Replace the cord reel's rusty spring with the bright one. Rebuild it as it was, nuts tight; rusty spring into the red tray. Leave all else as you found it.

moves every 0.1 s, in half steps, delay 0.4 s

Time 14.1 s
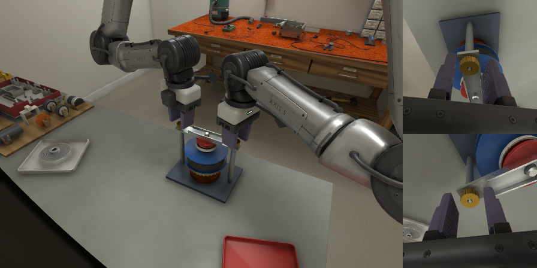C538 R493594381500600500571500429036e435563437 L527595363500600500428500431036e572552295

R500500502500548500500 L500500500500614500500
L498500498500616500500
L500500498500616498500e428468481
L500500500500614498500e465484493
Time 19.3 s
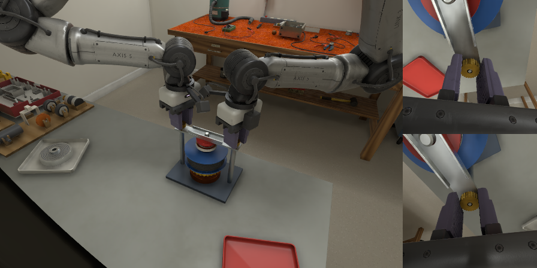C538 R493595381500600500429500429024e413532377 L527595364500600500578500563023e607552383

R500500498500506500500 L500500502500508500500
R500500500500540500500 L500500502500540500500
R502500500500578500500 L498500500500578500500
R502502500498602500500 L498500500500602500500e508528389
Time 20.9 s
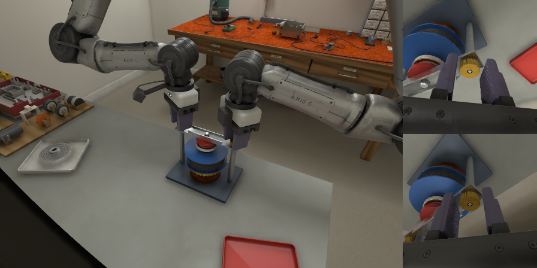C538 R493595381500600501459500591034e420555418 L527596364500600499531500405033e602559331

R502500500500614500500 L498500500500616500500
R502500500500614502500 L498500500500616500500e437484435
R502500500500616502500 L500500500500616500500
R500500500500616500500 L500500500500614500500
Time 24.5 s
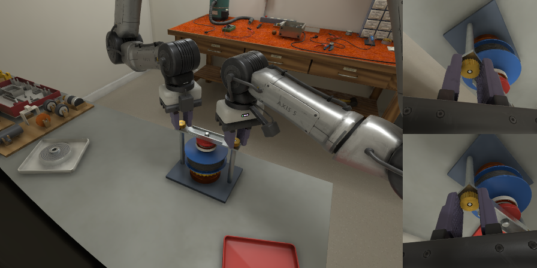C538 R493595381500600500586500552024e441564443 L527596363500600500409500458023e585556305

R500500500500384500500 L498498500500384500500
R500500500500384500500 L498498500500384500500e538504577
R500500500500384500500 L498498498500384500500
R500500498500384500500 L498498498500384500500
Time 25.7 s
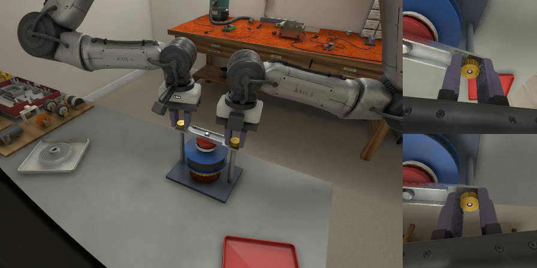C538 R493595382500600500400500510024e412545397 L527596364500600500598500480023e608557357

R500500498500476500500 L500500498500476500500
hold
hold
hold
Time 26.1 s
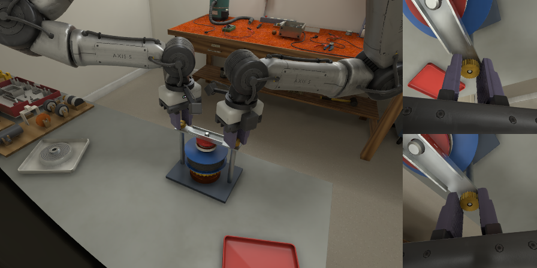C538 R493595382500600500422500437024e412534379 L527596364500600500584500554023e607553380

hold
hold
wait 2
R502500498500500500510 L500500498500502500510
hold
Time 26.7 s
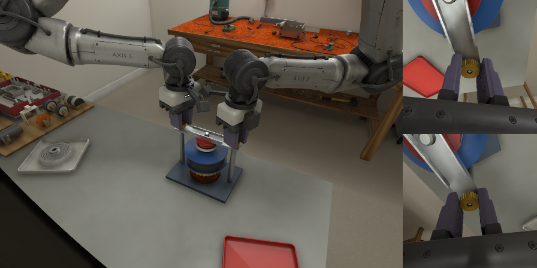C538 R493595382500600500429500430024e413532376 L527596364500600500577500563023e607552383

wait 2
R500500498
L500500502500502500500
R500500500500522500500 L500500502500524500500
R500500500498560500500 L500500502500560500500
R500502500500592500500 L500500500500592500500e511524401
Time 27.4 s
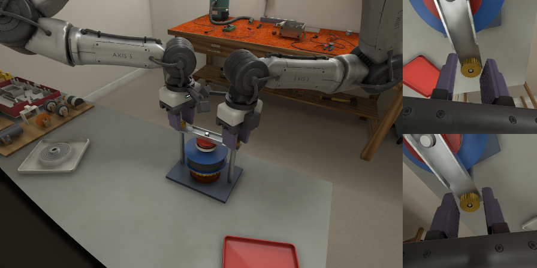C538 R493595381500600500429500429034e413532376 L527596363500600500578500563033e607552383

R500502498500608500500 L500500502500610500500
R500502500500614500500 L500500498500614500500e497520380
R500500500498616500500 L500502502500616498500
R500500500500616500500 L500502500500616500500
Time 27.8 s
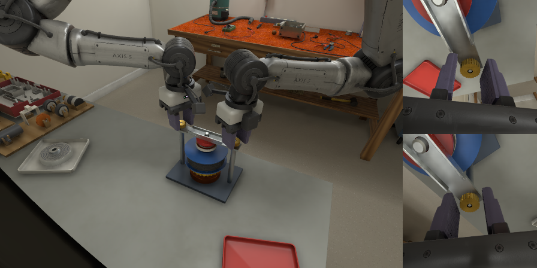C538 R493595382500600500417500444034e412535381 L527595363500600500588500547033e608554378

R500500502500616500500 L500500500500616500500e476510394
R500502500500616500500 L500498500502616500500
R500500500500614500500 L500500500502614498500
R500500500500614502500 L500500500500614500500
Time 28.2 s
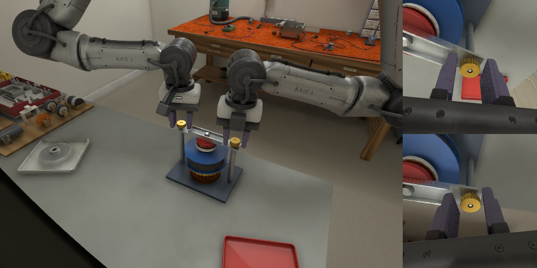C538 R493595381500600500402500521034e413546399 L527595364500600500595500469033e608558354

R500500500500616502500 L500500500500616500500
R500502500500616500500 L500500498500616500500e453492415
R500500500498616500500 L498500498500616500500
R500500500498614502500 L500500500500614500500
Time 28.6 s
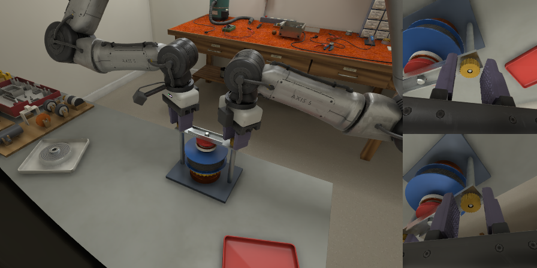C538 R493595381501600500450500586034e419554416 L527595364500600500541500409033e602559333

R502500500500614500500 L500500502502614498500
R502500500500616500500 L500500500502616498500
R500500500500616500500 L498500498500616500500
R500500502500614500500 L500500500500616500500e433480441
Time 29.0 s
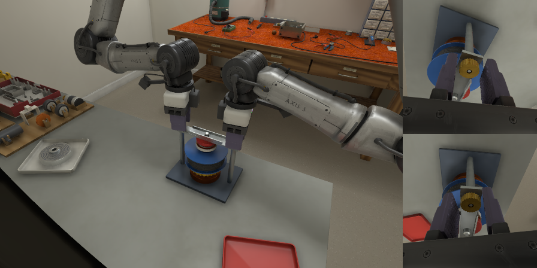C538 R492595381500600500531500595034e429561431 L527596363499600499460499409033e593558316

R500500500500614500500 L500500502500614500500
R500500498500616502500 L500500500500614500500
R502500500500616502500 L500500500500616500500
R502500500500616502500 L498498500500616500500
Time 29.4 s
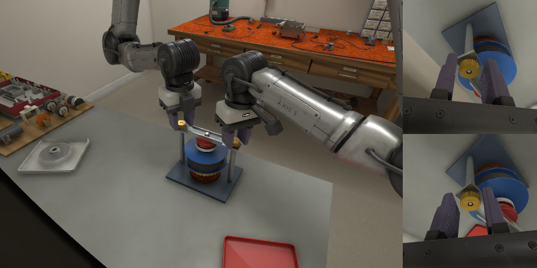C538 R493595381500600500591499541034e443565444 L527596363500600500405500468033e582555303

R500500500498614500500 L500500500500614498500
R500500500498610500500 L500500500500612498500
R500500500500604500500e600482519 L500500500500606500500
R500500500500580502500 L500498498500580500500
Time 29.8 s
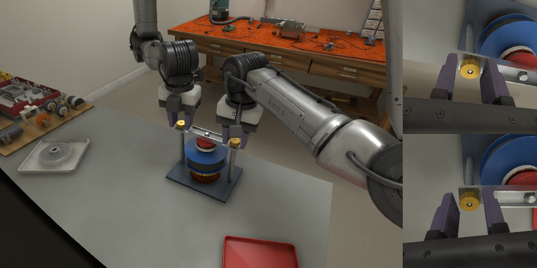C538 R493596381500600500592500460034e462566455 L527596364499600500413500549033e568550292

R500500500500540502500 L500500500500540498500
L500500502
hold
R502498498498500500467 L500500498502498500467
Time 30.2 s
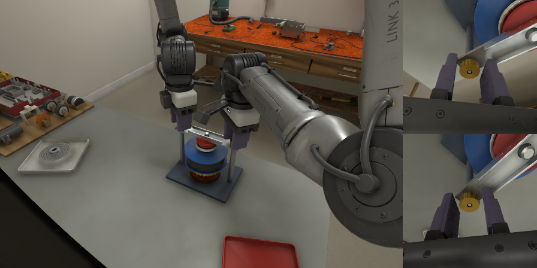C538 R493596381501600500536500407034e484562461 L527596364499600500475500597033e550544285

L500500500
hold
hold
hold
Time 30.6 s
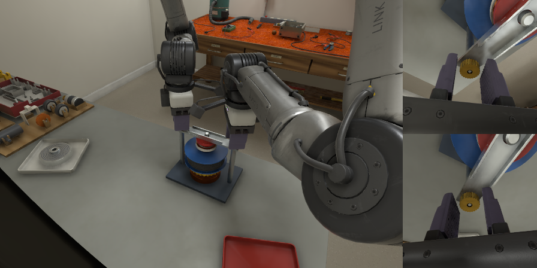C538 R492596381500600500518500402034e489561462 L527596363500600499493501600033e545542284

hold
R500500498500478500500 L500500500500478500500
R502500498500440500500 L500500500500440500500
R502500498500406500500e404520483 L500500500500408500500
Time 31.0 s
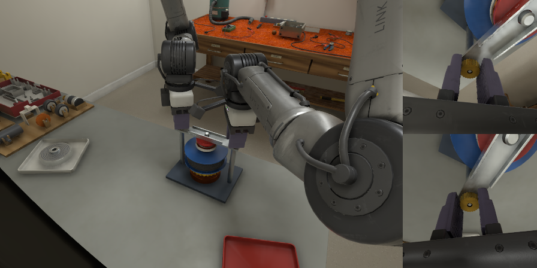C538 R493595381500600500518500402023e489561462 L527596364500600500492500600023e546541284

R502500498500390500500 L498500500500392500500
R502500498500384500500 L498500500500386500500
R502500498500382500500 L500500500498384500500
R502500498500382500500e394504452 L500500500498384500500
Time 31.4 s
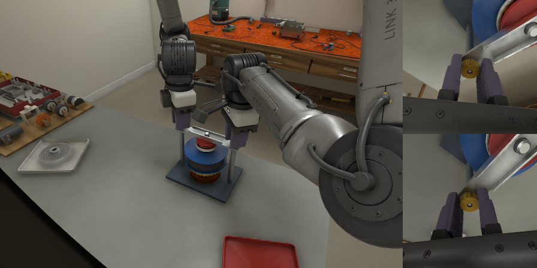C538 R493595381500600500543500410023e484562462 L527596364500600500465500594023e550543285

R500500498500382500500 L500500500500384500500
R500500498500382500500 L500500500500384500500
R500500498500382500500 L500500500500384500500
R500500498500384500500 L500500500500384500500e556518554
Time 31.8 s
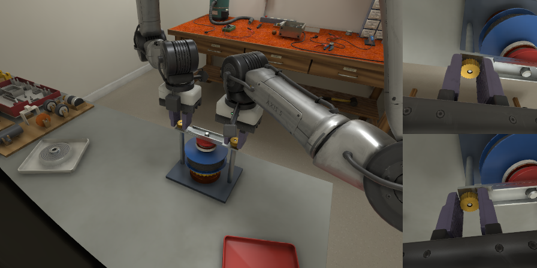C538 R493595381500600500596500470023e463565456 L527596364500600500408500539023e568550293

R500500498500384500500 L500500500500384500500
R500500498500382500500 L500500500500386500500
R500500498500382500500 L500500500500386500500
R500500498500382500500 L500500500500384500500
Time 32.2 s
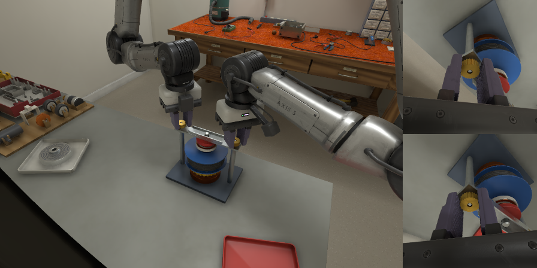C538 R493595381500600500586500551023e443565445 L527596364500600500409500458023e583555304

R500500498500382500500 L500500500500384500500
R500500498500382500500 L500500500500384500500
R500500498498384500500 L500500500500384500500e536502580
R500500498498384500500 L500500500500384500500
